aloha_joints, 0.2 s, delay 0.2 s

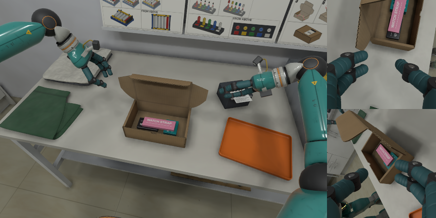R joints 86 60 -25 57 -61 95 -107, 620 -231 1031, 2 84 -54, 62 -44 -65, 39, tips 0 -29 145, 12 27 147, -12 28 146. L joints 119 74 -81 81 -56 75 -139, 599 201 1034, 13 -46 -88, -98 -17 -6, 40, tips 0 29 146, 12 -28 147, -12 -28 147. Torso joints 404. Base. Camera 124 -123 1477, 64 14 -76, 21 -98 -1
[2.085, 1.297, -1.411, 1.408, -0.985, 1.311, -2.429, 0.32, 0.000, 0.029, 0.146, 0.012, -0.028, 0.147, -0.012, -0.028, 0.147, 1.496, 1.045, -0.443, 0.996, -1.060, 1.658, -1.864, 0.31, 0.000, -0.029, 0.145, 0.012, 0.027, 0.147, -0.012, 0.028, 0.146, 0.404, 0.000, 0.000, 0.000]

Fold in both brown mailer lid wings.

[2.063, 1.270, -1.384, 1.350, -1.014, 1.277, -2.554, 0.32, 0.000, 0.029, 0.146, 0.012, -0.028, 0.147, -0.012, -0.027, 0.147, 1.628, 1.021, -0.525, 0.980, -1.262, 1.710, -2.277, 0.31, 0.000, -0.029, 0.145, 0.012, 0.028, 0.147, -0.012, 0.028, 0.146, 0.404, 0.000, 0.000, 0.000]
